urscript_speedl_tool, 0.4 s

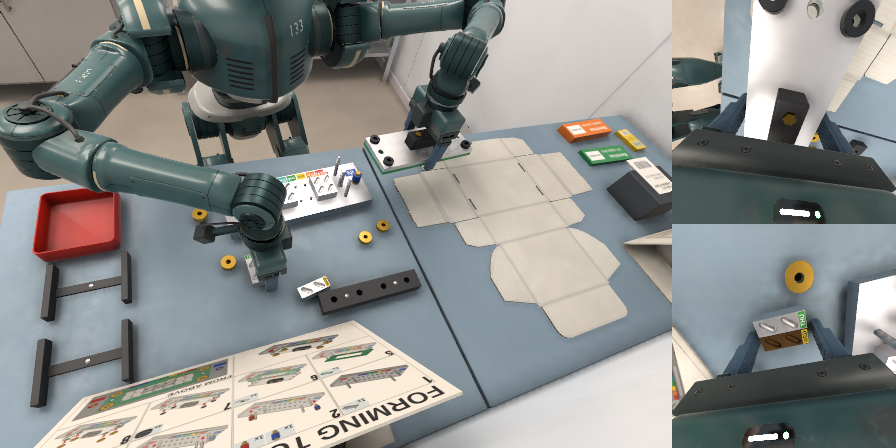R -42 578 270, 1 100 1, -37 -1 93, 72. L 257 482 531, 1 100 1, 39 0 -92, 88. Base. Camera 1440, 13 83 54, 99 -16 0

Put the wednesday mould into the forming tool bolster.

speedl(in_tool([-0.001, 0.001, -0.055, 0.00, 0.00, 0.00]), a=5) # right
rq_move(89) # right
speedl(in_tool([0.000, 0.000, 0.000, 0.00, 0.00, 0.00]), a=5) # left
rq_move(85) # left
set_base([0.000, 0.000, 0.000])
